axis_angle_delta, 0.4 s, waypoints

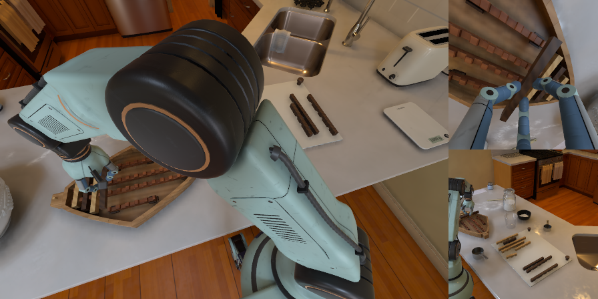R 339 481 92, 1 17 -99, 3 99 17, 24, tips 0 -12 148, 20 12 147, -20 13 147. Base. Camera 37 190 596, 49 -15 -86, -30 -96 0

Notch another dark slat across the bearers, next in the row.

position: -0.2 2.1 -2.2; rotation: 0.98 -0.20 0.05 0.6; gripper: 0.9; thumb: 0.0 1.1 -0.5; index: -0.4 -0.8 -0.2; middle: 0.3 -0.8 -0.2
base: 0.0 0.0 0.0
